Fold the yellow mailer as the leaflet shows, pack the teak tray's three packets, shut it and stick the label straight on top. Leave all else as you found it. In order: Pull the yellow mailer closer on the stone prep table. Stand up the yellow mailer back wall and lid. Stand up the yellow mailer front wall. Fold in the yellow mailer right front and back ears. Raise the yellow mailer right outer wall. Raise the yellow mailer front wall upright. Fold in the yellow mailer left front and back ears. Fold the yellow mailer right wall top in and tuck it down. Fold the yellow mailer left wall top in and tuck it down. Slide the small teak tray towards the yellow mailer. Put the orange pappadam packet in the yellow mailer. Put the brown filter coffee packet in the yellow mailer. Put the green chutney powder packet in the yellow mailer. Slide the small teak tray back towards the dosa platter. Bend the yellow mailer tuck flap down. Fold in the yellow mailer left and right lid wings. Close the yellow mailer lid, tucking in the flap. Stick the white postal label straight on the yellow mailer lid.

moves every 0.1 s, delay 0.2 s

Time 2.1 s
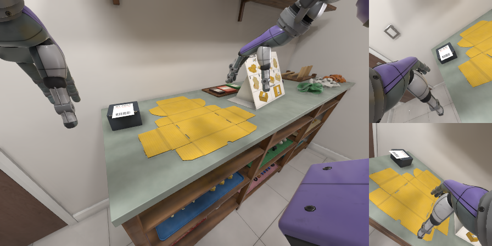C532 R546523344500600500441500581096t515488623i521606624m504606625r487607622e608496271 L449523300500600500559500419096t515512623i521394624m504394625r487393622e410509241 E463532

hold
R500498500 L500498500
R500493500e503502505 L500493500e501494499
R501487499e505500508 L501487499e502488498
R501481499e505494508 L501481499e502482497
R501477499e503489507 L501477499e503480498
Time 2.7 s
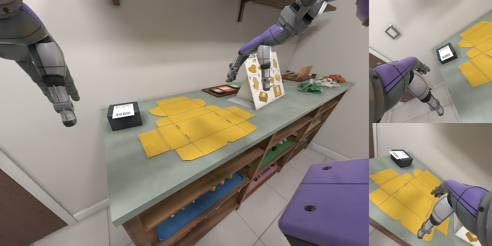C532 R546523344500600500441500581096t515488623i521606624m504606625r487607622e609499273 L449522301500600500559500420096t515512623i521394624m504394625r487393622e410509241 E463532

R500472500e501486508 L500472500e505478499
R499475501e501486507 L500475500e504479499
R499478500e501485505 L500477500e503479498
R500481500501500500500e502486503 L500481500501500501500e502482498
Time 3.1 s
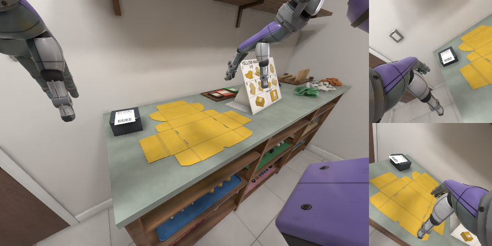C532 R545521346500600500441500581096t515488623i521606624m504606625r487607622e608502278 L448520302500600500559500419096t515512623i521394624m504394625r487393622e410508242 E463532

R500479500e502485503 L500479500e502481498
R500478500e501483503 L500478500e502480498
R500478500e500482504 L500477500e503480498
R500479500e501483503 L500479500e502481499
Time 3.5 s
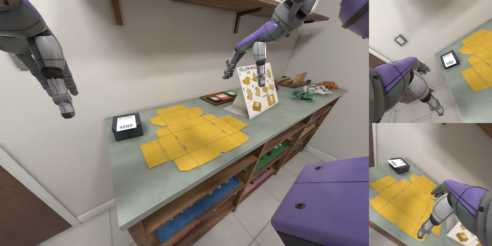C532 R544521347500600501441499581096t515488623i521606624m504606625r487607622e608504281 L447520304499600501559501419096t515512623i521394624m504394625r487393622e410509243 E463532

R500477500e500482504 L500477500e503479498
R500478500e500482503 L500479500e502480498
R500477500e500482503 L500477500e503480499
R500479500e501482503 L500479500e503481499
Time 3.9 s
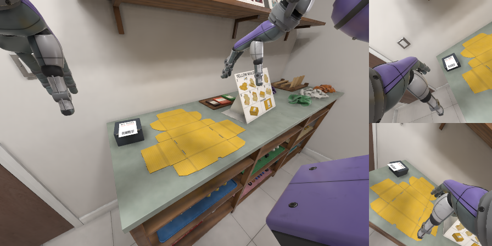C532 R543520349500600501441499581096t515488623i521606624m504606625r487607622e607505284 L446519305499600501559501419096t515512623i521394624m504394625r487393622e410509243 E463532

R500478500e501481503 L500477500e503479498
R500477500e501480503 L500477500e503479498
R500478500e500480503 L500478500e503480498
R500481501e501481503 L500481501e503482498
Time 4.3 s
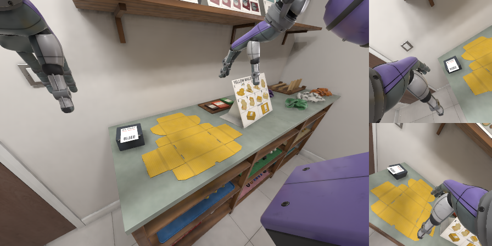C532 R541521351500600501441499581096t515488623i521606624m504606625r487607622e605507287 L444520307499600501559501419096t515512623i521394624m504394625r487393622e410511245 E463532

R499487501499500500500e502486504 L499488501499500499500e501486498
R499493501e501492504 L499493501
Re500500504 L499500501
hold
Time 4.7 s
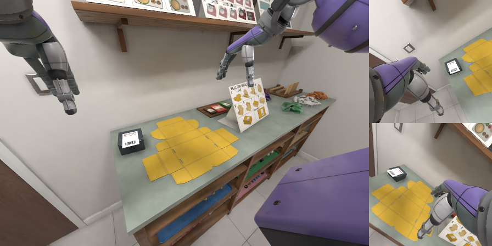C532 R539524353500600500441500581096t515488623i521606624m504606625r487607622e604510291 L442523310500600500559500419096t515512623i521394624m504394625r487393622e409514246 E463532

R500498500
hold
hold
B500499499
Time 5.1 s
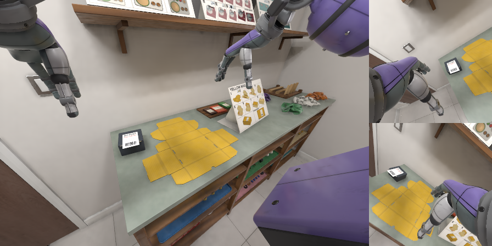C532 R539524353500600500441500581096t515488623i521606624m504606625r487607622e604511292 L442523310500600500559500419096t515512623i521394624m504394625r487393622e409514246 E463532

B500496498
B500492495
B499487492
B499483489
B499479487
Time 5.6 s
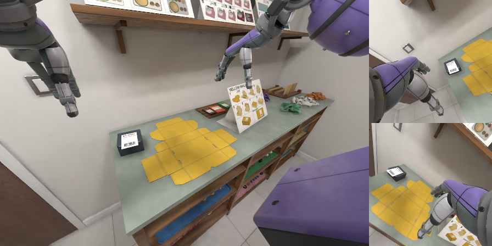C532 R539524353500600500441500581096t515488623i521606624m504606625r487607622e605511292 L442523310500600500559500419096t515512623i521394624m504394625r487393622e410514247 E463532

B498475484
B498470482
B498468480
B498465479
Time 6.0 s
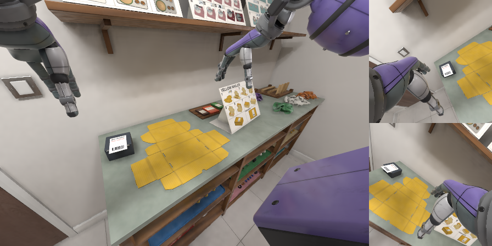C532 R539524353500600500441500581096t515488623i521606624m504606625r487607622e604511292 L442523310500600500559500419096t515512623i521394624m504394625r487393622e409514246 E463532

B497463478
B497461476
B497460475
B497460475
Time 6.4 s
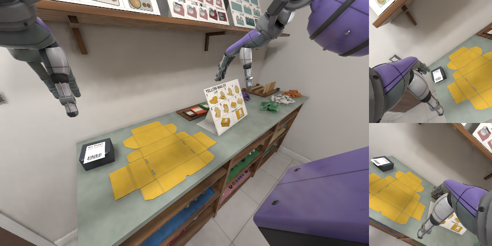C532 R539524353500600500441500581096t515488623i521606624m504606625r487607622e607511292 L442523310500600500559500419096t515512623i521394624m504394625r487393622e411514248 E463532

B497460475
B497460475
B497461476
B498463477
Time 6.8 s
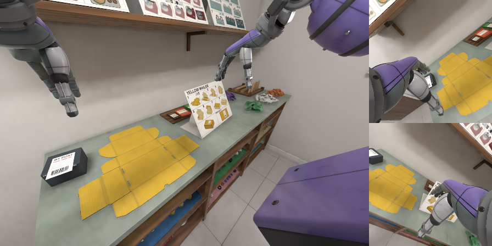C532 R539524353500600500441500581096t515488623i521606624m504606625r487607622e607511292 L442523310500600500559500419096t515512623i521394624m504394625r487393622e411514248 E463532

B498466479
B498468480
B498472482
B498475484
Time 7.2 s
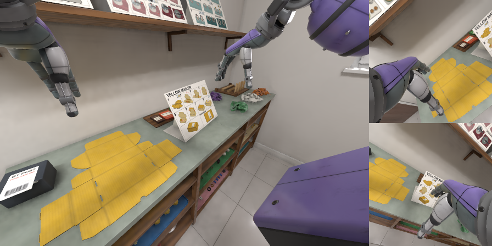C532 R539524353500600500441500581096t515488623i521606624m504606625r487607622e606511292 L442523310500600500559500419096t515512623i521394624m504394625r487393622e410514248 E463532

B499479487
B499483490
B499488492
B499493495
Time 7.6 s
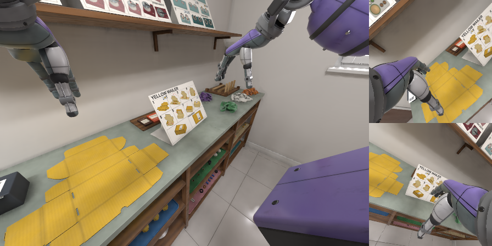C532 R539524353500600500441500581096t515488623i521606624m504606625r487607622e605511292 L442523310500600500559500419096t515512623i521394624m504394625r487393622e409514247 E463532

hold
hold
hold
hold
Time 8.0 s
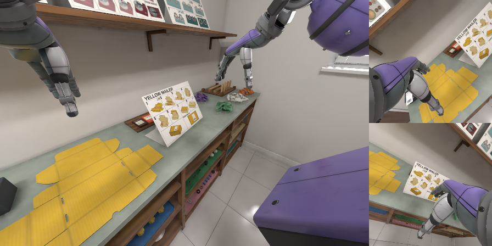C532 R539524353500600500441500581096t515488623i521606624m504606625r487607622e604511292 L442523310500600500559500419096t515512623i521394624m504394625r487393622e409514246 E463532

hold
hold
hold
hold
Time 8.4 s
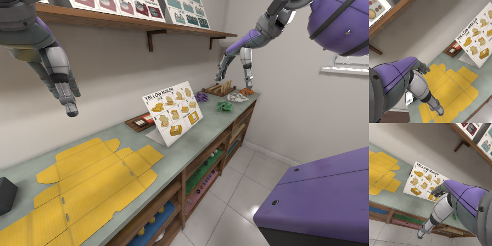C532 R539524353500600500441500581096t515488623i521606624m504606625r487607622e604511292 L442523310500600500559500419096t515512623i521394624m504394625r487393622e409514246 E463532

E510505
E535517
E569534
E599549
E615557
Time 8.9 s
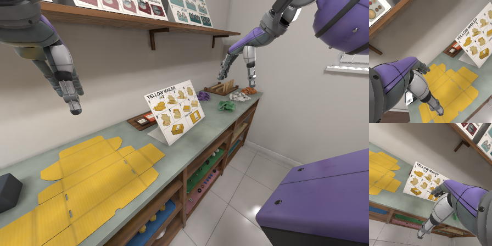C533 R547523351500600500446500584096t515488623i521606624m504606625r487607622e608510285 L448523313500600500554500416096t515512623i521394624m504394625r487393622e410513252 E467534

E610554
E587543
hold
hold
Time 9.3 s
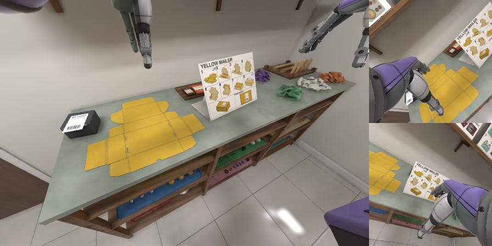C546 R595519321500600500487500599096t515488623i521606624m504606625r487607622e622505235 L489518329500600500513500401096t515512623i521394624m504394625r487393622e429508290 E492546

hold
hold
hold
hold
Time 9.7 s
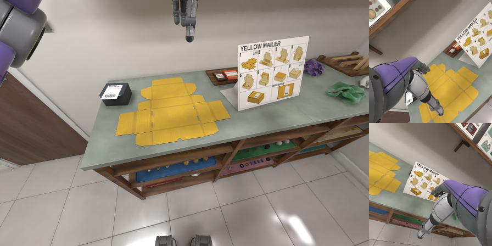C550 R606517308500600500500500600096t515488623i521606624m504606625r487607622e622504220 L502516331500600500500500400096t515512623i521394624m504394625r487393622e438507299 E500550

hold
Lt502499500i500499499
Lt527482502i501494497m500494499r500498500
Lt554452492i503477488m500480496r499489496
Lt556424473i504470481m500466488r497476488
Lt524412456i504474480m500467484r496472483
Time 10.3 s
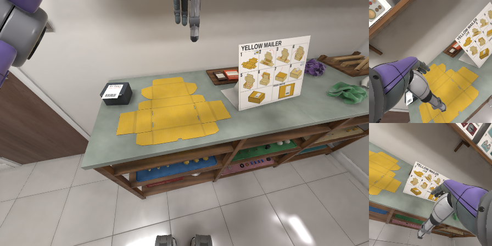C550 R606517308500600500500500600096t515488623i521606624m504606625r487607622e622504220 L502516331500600500500500400093t544494625i522386620m504386624r487389621e438507299 E500550

Lt488429459m501479486
Lm501490491r498490492
Lt490487491m500494495r499495495
Lt495500503i501505505m500514510r500502502
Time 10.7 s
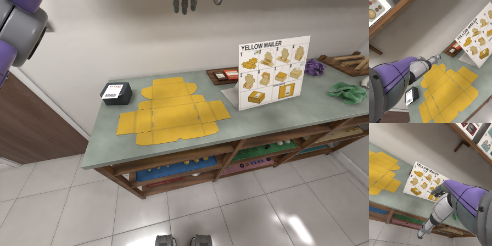C550 R606517308500600500500500600096t515488623i521606624m504606625r487607622e622504220 L503516331500600500500500400030t563402578i526360601m505352608r483362604e438507299 E500550

Lt493509512i502516514m500564521r502542519
Lt484515516i503522517m501603490r506590502
Lt477517512i502523515m501588448r507594457
Lt481513506i501515508m502544443r504556439
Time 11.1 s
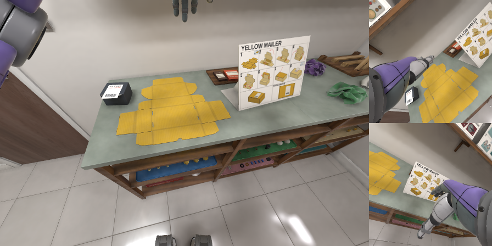C550 R606517308500600500500500600096t515488623i521606624m504606625r487607622e622504220 L502516331500600500500500400000t552408588i528374613m504417625r486407621e438507299 E500550

Lt489505500i500508503r501513456
Lt497503500i500503501r500499485
Lt499503502m500499495r500499496
Rt502501500i500501499 Lt500503502m500499496
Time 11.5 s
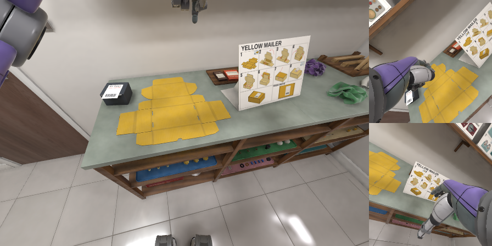C550 R606517308500600500500500600096t515488623i521606624m504606625r487607622e622504220 L502516331500600500500500400000t533419593i529390621m506461568r490463560e438507299 E500550

Rt527518502i501506497m500506499r500502499
Rt554548492i503523488m500519496r499511496 Lt499501500
Rt556576473i504530481m500534487r497525488
Rt524588456i504526480m500533484r496528484
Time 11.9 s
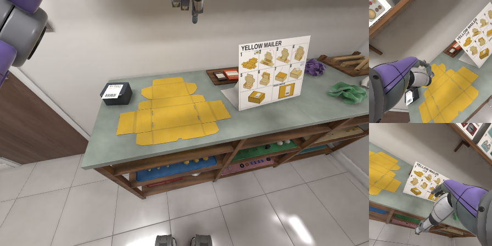C550 R606517308500600500500500600093t544506625i522614620m504614624r487610620e622504220 L502516331500600500500500400000t533422595i529390621m506460564r490462559e438507299 E500550

Rt488571459m501522486
Rm501511491r498510492
Rt490513491m500505495r499506495
Rt494500503i501495505m500485511r500498502
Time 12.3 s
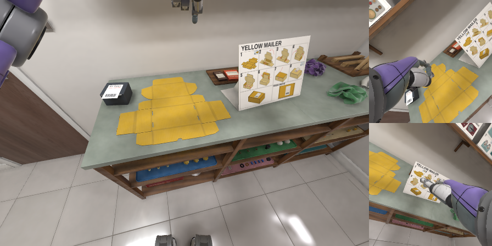C550 R606517308500600500500500600031t563598578i526640601m505648607r483638604e622504220 L502516331500600500500500400000t532422594i529390621m506460564r490462559e438507299 E500550

Rt493491512i502484514m500430519r502458519
Rt484485516i503478517m501396485r506409503
Rt478483512i502476515m501415447r507406457
Rt482487506i501485508m501461446r504444438
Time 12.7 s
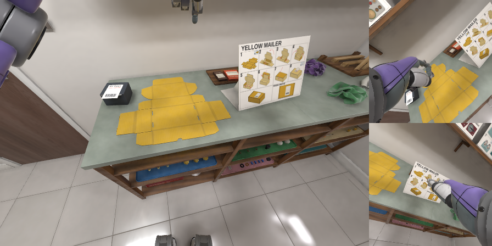C550 R606517308500600500500500600000t552592588i528626613m504578623r486593622e622504220 L502516331500600500500500400000t532422594i529390621m506460564r490462559e438507299 E500550

Rt489491503i500492503
Rt496497500m500499493
Rt498498501m500501494r500501496
hold
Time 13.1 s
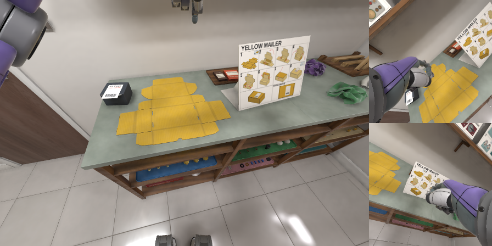C550 R606517308500600500500500600000t533579594i529610621m505539569r490537560e622504220 L502516331500600500500500400000t532422594i529390621m506460564r490462559e438507299 E500550

L499502501
Rt500499500 L497505504499501498500
L494510507498503496500e492517502
L490515510498504495500e490526504
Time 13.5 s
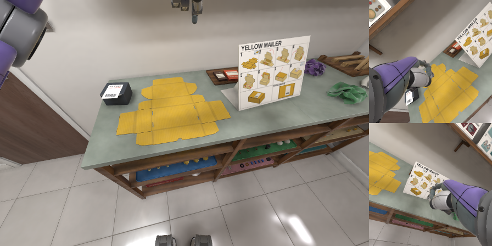C550 R606517308500600500500500600000t532578595i529610621m505540564r490538559e622504220 L502517331501600500499500400000t532422594i529390621m506460564r490462559e437508300 E500550

L487519513499504494500e486532503
L484523515499504493500e483537501
L478529517498504493500e478544498
L473533518499503493500e478548495
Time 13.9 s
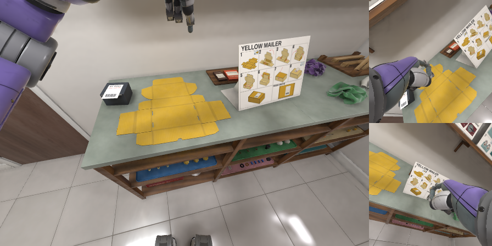C550 R606517308500600500500500600000t533578594i529610621m505540564r490538559e622504220 L498525336509600497493498400000t532422594i529390621m506460564r490462559e432520301 E500550

L468536517500502493500e476551490
L463539516501501494500e474553484
L458542515502499495500e473553478
L454544512503498497500e473550473
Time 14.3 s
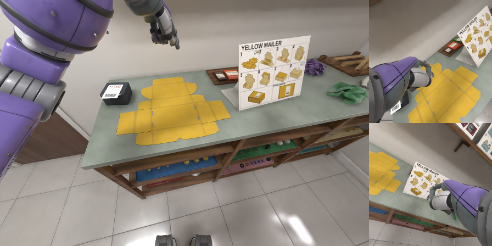C550 R606517308500600500500500600000t533578594i529610621m505540564r490538559e622504220 L485539343519598496490498401000t532422594i529390621m506460564r490462559e422541297 E500550

L450545509504497499500e473547469
L448543505504496502500e474541466
L446543500504495505500e476537463
L449537496504496506500e478529463
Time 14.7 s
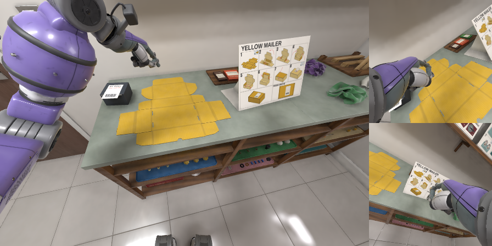C550 R606517308500600500500500600000t533578594i529610621m505540564r490538559e622504220 L465557347521598502494503400000t532422594i529390621m506460564r490462559e411560284 E500550

L452534494503496508500e480524464
L456528492503497509500e483518467
L462523491503497509500e485513471
L467519491502498508500e487509475
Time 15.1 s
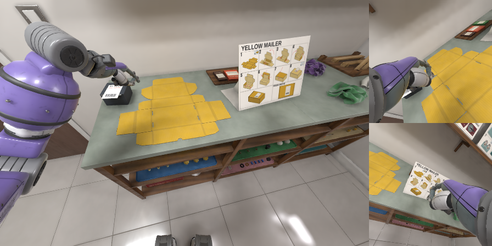C550 R606517308500600500500500600000t533578594i529610621m505540564r490538559e622504220 L445571345511599508498508400000t532422594i529390621m506460564r490462559e402571270 E500550

L474514492501498506500e490506481
L482508495501499505500e494503487
L490505497e497502492
hold
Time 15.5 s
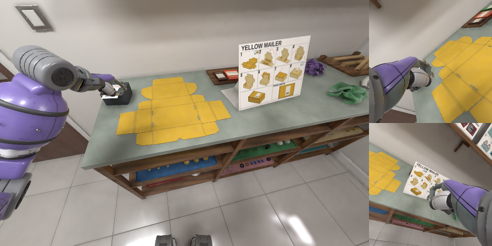C550 R606517308500600500500500600000t533578594i529610621m505540564r490538559e622504220 L433577342502599510500510401000t532422594i529390621m506460564r490462559e398573261 E500550

hold
L500500500
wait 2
R501502501
R502506503
R504513506500500501500e504513506
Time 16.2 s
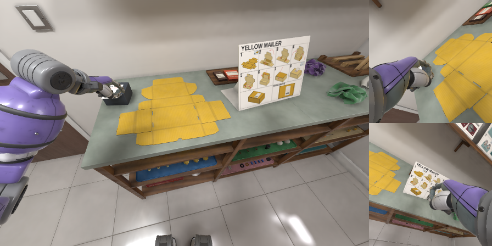C550 R606517308500600500500500600000t533578594i529610621m505540564r490538559e622504220 L432578342500599511500511401000t532422594i529390621m506460564r490462559e398574260 E500550

R505521509500499502500e507523510
R505528513499499503500e508530514
R502534517499498502500e507534518
R499542521499498502500e506540522
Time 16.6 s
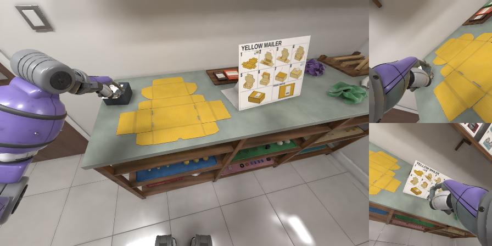C550 R608524311498600500500500600000t533578594i529610621m505540564r490538559e624512224 L432578342500599511500511401000t532422594i529390621m506460564r490462559e398574260 E500550

R493544524499497502500e503543526
R486547528499496502500e499547530
R478549531499495502500e494548535
R469549533500493502500e489550536
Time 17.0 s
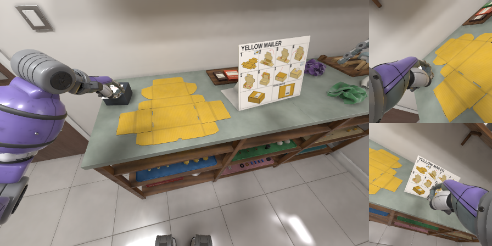C550 R606540320494600499496501600000t533578594i529610621m505540564r490538559e625530234 L432578342500599511500511401000t532422594i529390621m506460564r490462559e398574260 E500550

R460544534501492501500e483547538 L500500500
R451542534502491500500e477546540
R445535533503491499500e472541541
R439531530503491499500e468538540
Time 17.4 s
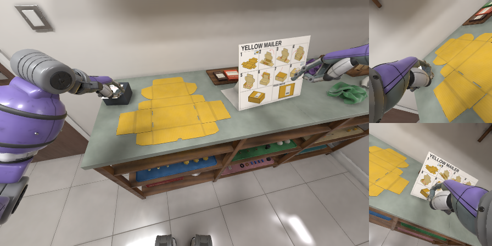C550 R593560333492600498486501599000t533578594i529610621m505540564r490538559e619549250 L432578342500599511500511401000t532422594i529390621m506460564r490462559e398574260 E500550

R437523527504491499500e465532538
R437516523505491499500e464526534
R438511519505491498500e464522531
R444505514505492498500e467517526
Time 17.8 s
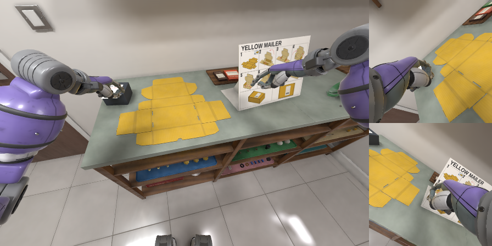C550 R568571346494600501473497596000t533578594i529610621m505540564r490538559e605563266 L432578342500599511500511401000t532422594i529390621m506460564r490462559e398574260 E500550

R451502510505493499500e470513521
R459499507504494500500e475509516
R470499505503496500500e481506512
R480500503502497499500
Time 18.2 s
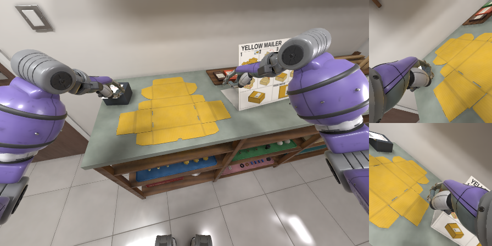C550 R546573352496600507463492592000t533578594i529610621m505540564r490538559e592568276 L432578342500599511500511401000t532422594i529390621m506460564r490462559e398574260 E500550

R490500501
R498499500501500500500
hold
hold
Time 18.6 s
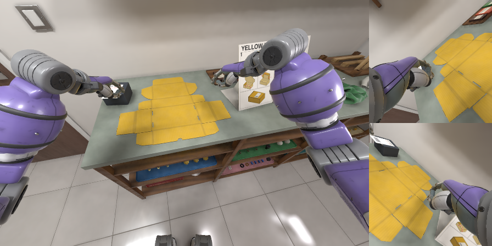C550 R539573353496600509459490591000t533578594i529610621m505540564r490538559e589569278 L432578342500599511500511401000t532422594i529390621m506460564r490462559e398574260 E500550

R501503503 L500502501
R504514515 L498513507
R507526528 L497525514
R509534534 L497532517500500501500
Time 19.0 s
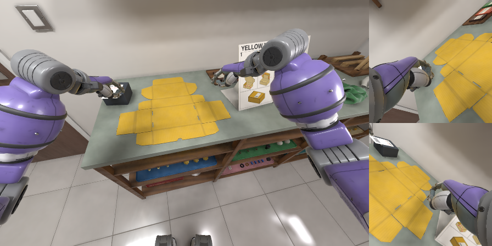C550 R540573354496599510460490591000t533578594i529610621m505540564r490538559e589569278 L432578342500599511500511401000t532422594i529390621m506460564r490462559e398574260 E500550

R508536535 L497533516
R507539532 L497534514
R505541528501499500500 L497534513
R502545523 L498535512
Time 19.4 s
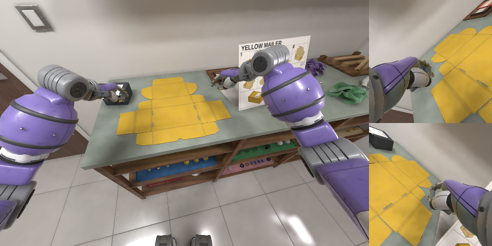C550 R543587367496600509460490591000t533578594i529610621m505540564r490538559e584571280 L431591349500599510500510401000t532422594i529390621m506460564r490462559e401578259 E500550

R500544518501500500500 L499533511
R499530510 L498522506
L499508502
hold
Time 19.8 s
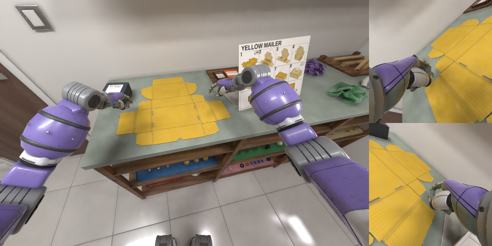C550 R543604376495600509459490591000t533578594i529610621m505540564r490538559e579574281 L430605353500599510500510401000t532422594i529390621m506460564r490462559e404582258 E500550

hold
R501510499 L501509499
R501518497 L501518497
R501521496 L501520497
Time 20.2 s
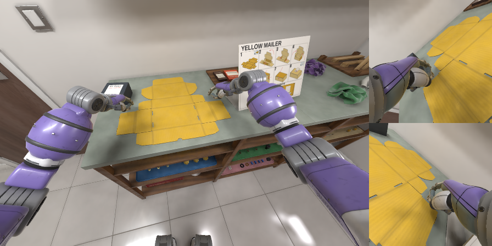C550 R543605376495599510459489591000t533578594i529610621m505540564r490538559e579574281 L430605354499599511500511401000t532422594i529390621m506460564r490462559e404582257 E500550

R501514498 L501514498
R501512499 L500512498
R500510499 L500510499
R500506499 L500506500
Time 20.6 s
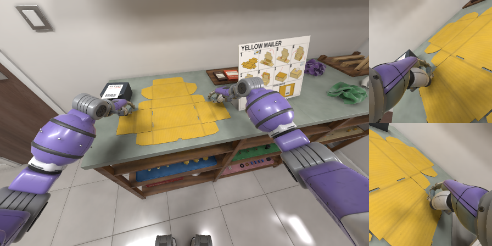C550 R544613375496599510459489591000t533578594i529610621m505540564r490538559e578577279 L430612353500599511500511401000t532422594i529390621m506460564r490462559e405584255 E500550

Ri500499501
R500503500 L500503500
Li499502500
R500502499i500497501 L500503498
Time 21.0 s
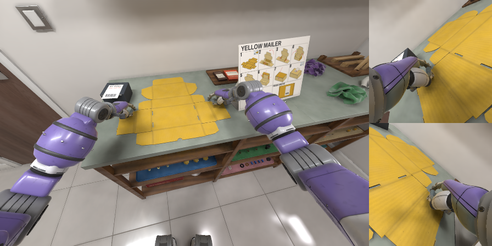C550 R544614375495599510459489591000t533578594i529611621m505540564r490538559e578578278 L430614353500599512500512401000t532422594i529389621m506460564r490462559e405585254 E500550

R501501492 L502502491
R503501483 L503500483
R504501478 L504500477
R505501477i500496502 L504500476
